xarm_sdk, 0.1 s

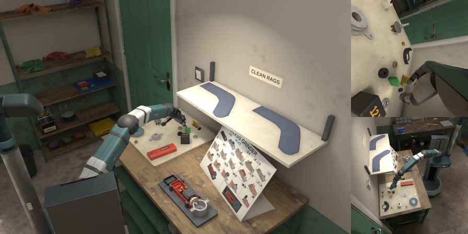R 555 -628 100, -13 -56 -81, 98 -22 -1, 15, tips 15 25 125, 15 68 125, 6 44 74. Base. Camera -899 -80 1139, 80 -27 -54, -33 -94 -2
arm.set_servo_cartesian([555.1, -627.8, 100.1, -179.5, 35.5, 77.6])
arm.set_gripper_position(134)
arm.move_thumb(14.8, 25.5, 124.7)
arm.move_index(15.2, 67.6, 125.4)
arm.move_middle(6.1, 43.6, 74.3)
base.move(0.0, 0.0, 0.0)

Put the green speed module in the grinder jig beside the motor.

arm.set_servo_cartesian([580.9, -651.1, 87.4, -179.8, 36.0, 77.4])
arm.set_gripper_position(135)
arm.move_thumb(14.9, 25.4, 124.7)
arm.move_index(15.1, 67.9, 125.4)
arm.move_middle(6.0, 43.5, 74.0)
